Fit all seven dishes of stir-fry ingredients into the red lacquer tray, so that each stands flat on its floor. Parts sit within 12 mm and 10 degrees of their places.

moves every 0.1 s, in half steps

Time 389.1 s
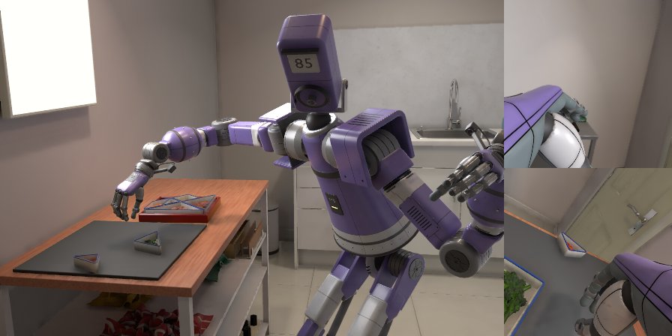C511 R399606632486599498441490420016t515531624i521563625m504563625r487563622e472551699 L584550470417554486511541591096t515512623i521394624m504394625r487393622e621603528

R466498401501498494500
R465500397501498494500
R463502399501498494500
R463504399501498494500e446510407
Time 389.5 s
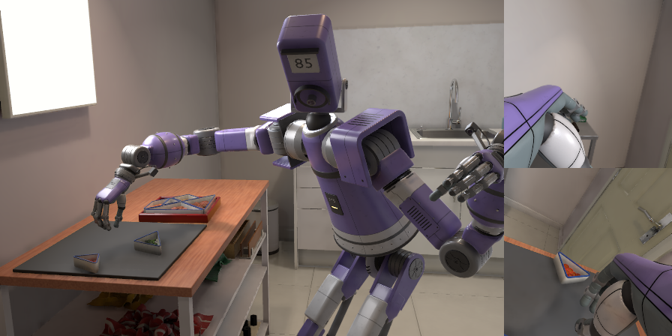C511 R390606607493600499442495418016t515531624i521563625m504563625r487563622e457557682 L584550470417554486511541591096t515512623i521394624m504394625r487393622e621603528

R465508399501498494500e452504400
R466512401501498494500
R466516403501498494500
R472516420501498494500
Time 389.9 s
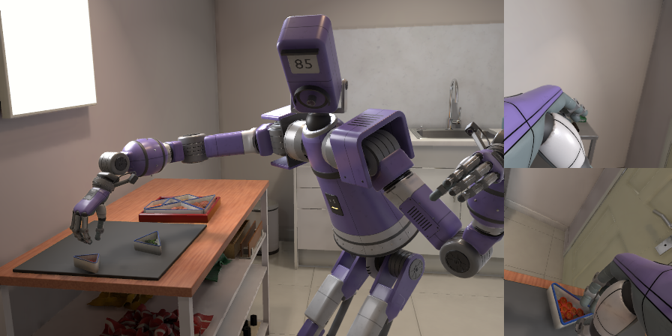C511 R383609585499600500444500417016t515531624i521563625m504563625r487563622e448558658 L584550470417554486511541591096t515512623i521394624m504394625r487393622e621603528

R478514438
R487510467500500500500
hold
hold
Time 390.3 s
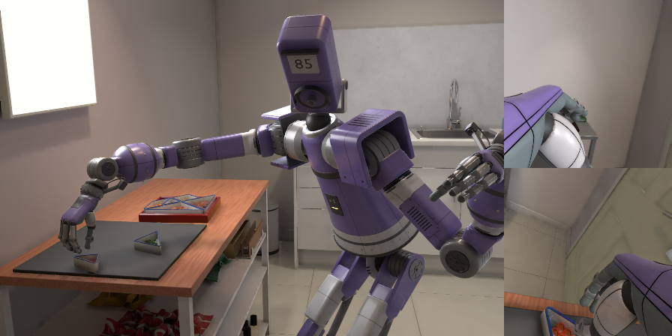C511 R380611577501600501444501417016t515531624i521563625m504563625r487563622e447559646 L584550469417554486511541591096t515512623i521394624m504394625r487393622e621603528

hold
hold
hold
R500514500
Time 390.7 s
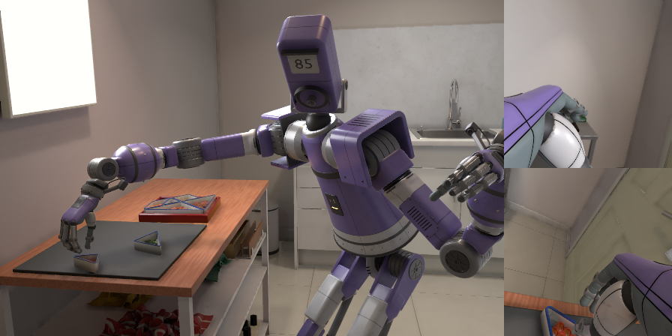C511 R380611577500600501444501417016t515531624i521563625m504563625r487563622e447559646 L584550470417554486511541591096t515512623i521394624m504394625r487393622e621603528

R500528500
R498532500
R498528500t500502500i500498500m500497500r500496500
R500524500t500504500i500496500m500495500r500494500
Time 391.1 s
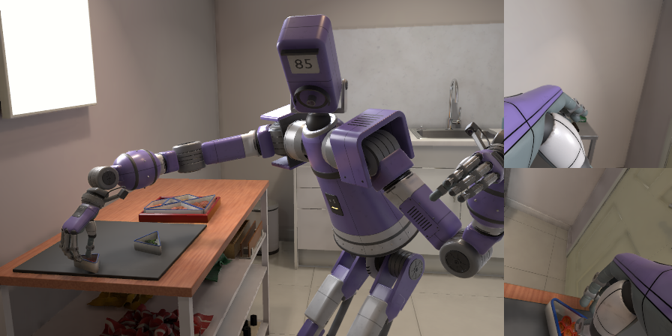C511 R380618577501600501444501417014t515532624i521562625m504561625r487561622e447563645 L584550470417554486511541591096t515512623i521394624m504394625r487393622e621603528

R500518498t500504500i500496500m500495500r500494500
R500512498t500504500i500495500m500495500r500494500
Rt500503500i500495500m500495500r500494500
Rt500503500i500495500m500495500
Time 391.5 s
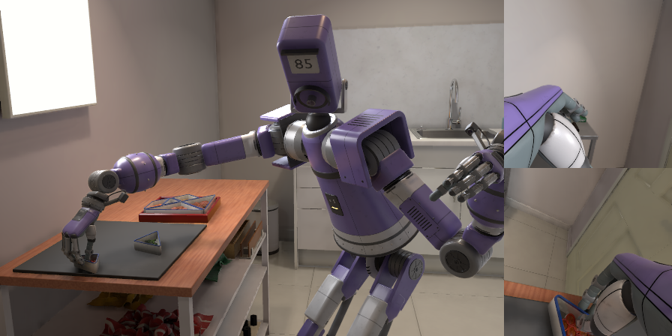C511 R380620577501600501444501417004t515536624i521556625m504555626r487553622e447564645 L584550470417554486511541591096t515512623i521394624m504394625r487393622e621603528

Ri500495500m500495500r500498499
Rt500501500i500497500m500499500r500498499
Rt501508497i499496498m501498498
Rt501516494i499493496m501497497r501498499
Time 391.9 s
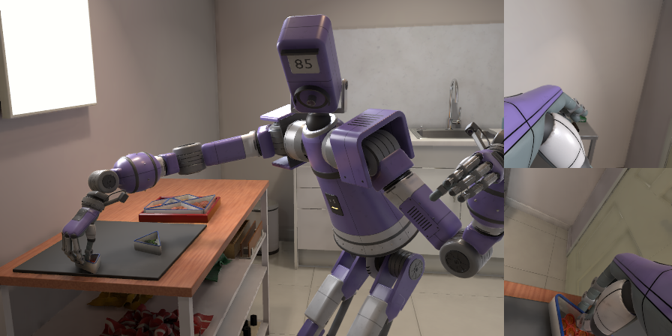C511 R380620577501600501444501417001t515537624i521554625m504553625r487551621e447564645 L584550470417554486511541591096t515512623i521394624m504394625r487393622e621603528

Rt502520492i499491495m501495497r501497499
R500498500i499490496
R500484500i499489496r500498499
R500466500
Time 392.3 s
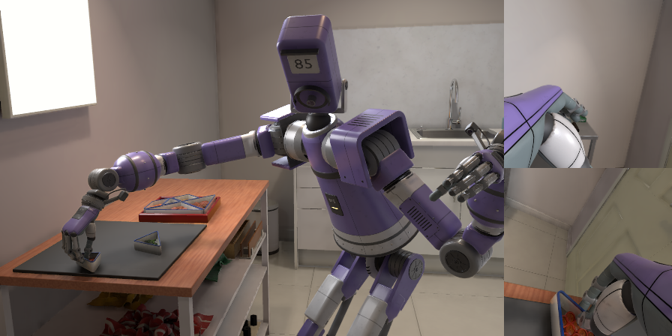C511 R379618577501600501444501417000t516539624i521555625m505553625r488550621e447563645 L584550470417554486511541591096t515512623i521394624m504394625r487393622e621603528

R502454500i499488495
R502448502
R503450512502504500500e498470518
R508454521502508500500e499470532
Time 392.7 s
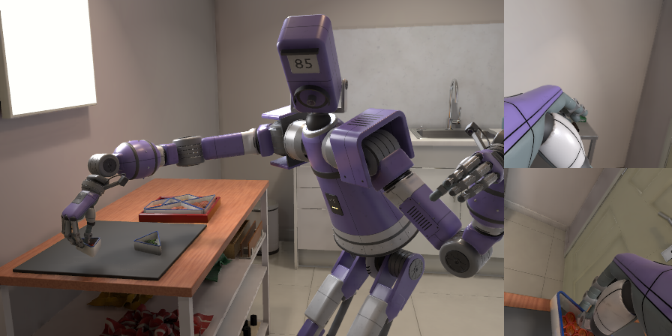C511 R380607578500600501442501418000t516539624i520554625m505552625r487550621e447558648 L584550469417554486511541591096t515512623i521394624m504394625r487393622e621603528

R511468525500510500500
R509486525500510498500
R506494516500508498500
hold
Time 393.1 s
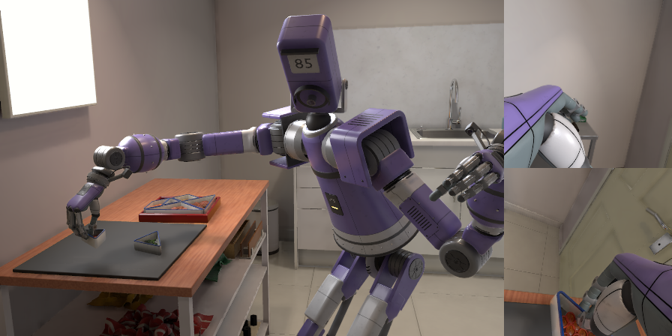C511 R382604583501600501437502422000t516539624i520554625m505552625r487550621e447556655 L584550470417554486511541591096t515512623i521394624m504394625r487393622e621603528

hold
hold
R506500516500506500500
R514500535500514500500
R522500560500524500500
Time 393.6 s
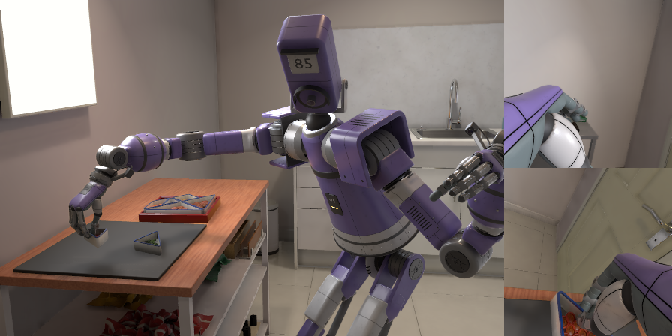C511 R383604586501600501433501425000t516539624i520554625m505552625r487550621e448555659 L584550469417554486511541591096t515512623i521394624m504394625r487393622e621603528

R528500578500532500500
R531500587500536500500t500517493
R533500587500536500500
R533500591498536498500
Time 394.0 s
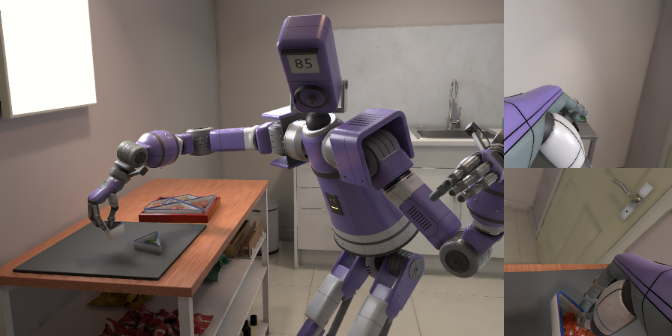C511 R390604604500600501416501445000t516539624i520554625m505552625r487550621e455554678 L584550470417554486511541591096t515512623i521394624m504394625r487393622e621603528

R533498589498536498500
R533500591500538500500
R533500591502538500500
R531500589500538498500
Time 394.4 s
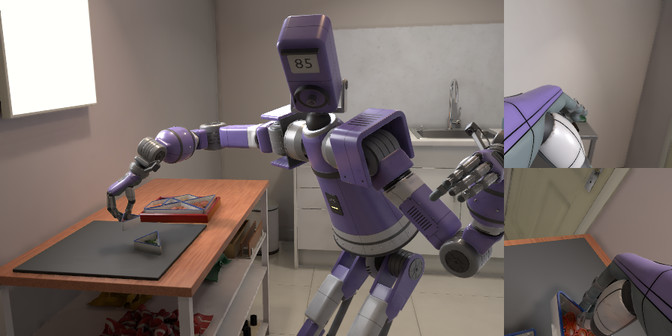C511 R397604624500600500404500471000t516539624i520554625m505552625r487550621e465552693 L584550470417554486511541591096t515512623i521394624m504394625r487393622e621603528

R531500587500536498500
R531500589500536500500
R529500589500536500500
R530498591500538500500
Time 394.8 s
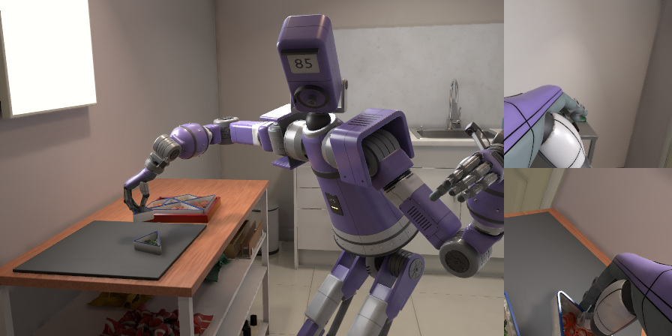C511 R404604642500600499400500495000t516539624i520554625m505552625r487550621e477549704 L584550470417554486511541591096t515512623i521394624m504394625r487393622e621603528

R531500589500538500500
R532500591502538498500e552490533
R529500589502536498500e551496531
R529500587500536500500
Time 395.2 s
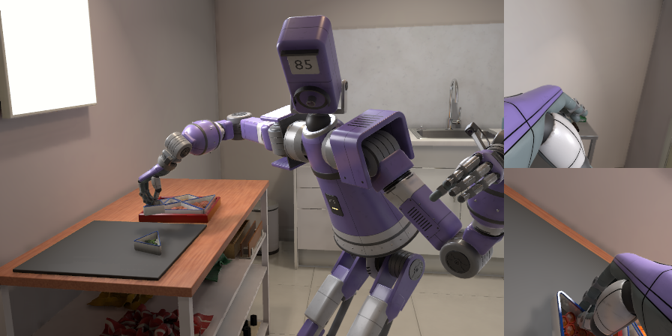C511 R411604664500600499404500527000t516539624i520554625m505552625r487550621e489546711 L584550470417554486511540591096t515512623i521394624m504394625r487393622e622603528

R530500591500536500500
R532502593500536500500
R532498593500538500500
R532498591502538500500
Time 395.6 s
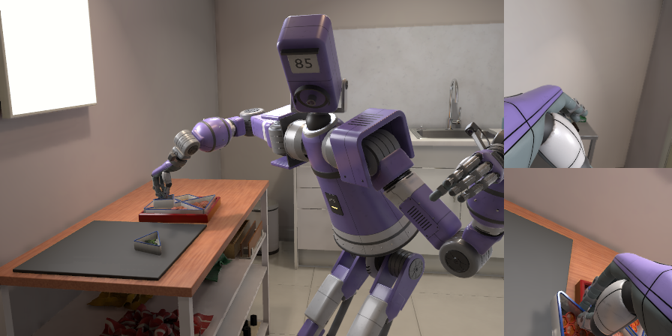C511 R418604684499600499415500553000t516539624i520554625m505552625r487550621e500543716 L584550470417554486511541591096t515512623i521394624m504394625r487393622e621603528

R532500591502538500500
R533500589500536500500e543496510
R535500587500536500500e541500508
R537500589500538500500e539496506
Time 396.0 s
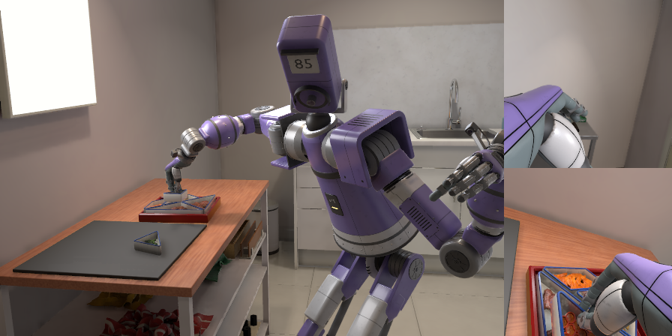C511 R426604705499600499434499575000t516539624i520554625m505552625r487550621e510542718 L584550470417554486511541591096t515512623i521394624m504394625r487393622e621603528

R537500585502536500500e533496505
R537500587502536500500
R537500585500536500500m499496499r500499500
R539502586500538500500
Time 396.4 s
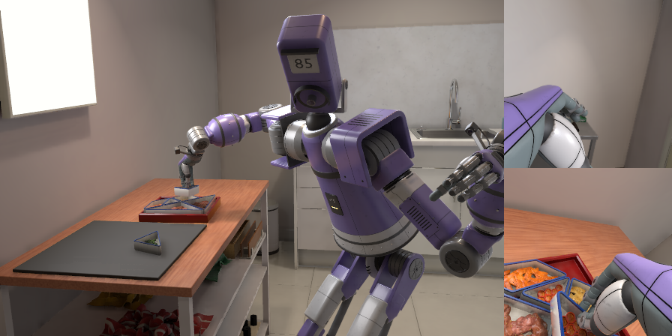C511 R433604721498600500454499589000t516539624i520554625m505552625r487550621e518540719 L584550470417554486511541591096t515512623i521394624m504394625r487393622e621603528

R539504588502538500500
R537508587502536500500
R535510583500536500500e508508501
R529510571500530500500
